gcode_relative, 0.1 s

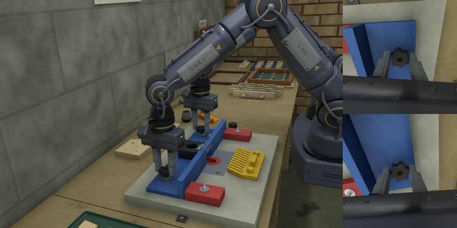R 477 133 69, 0 1 -100, 99 -13 0, 34. L 478 434 68, 0 0 -100, 99 -14 0, 34. Base. Camera 141 1087 503, 40 -85 -35, -91 -40 -6

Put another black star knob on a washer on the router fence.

T1 G91 G1 X0.0 Y0.0 Z0.0 A0.0 B0.0 C0.0 S48.7
T2 G91 G1 X0.0 Y0.0 Z0.0 A0.0 B0.0 C0.0 S0.0
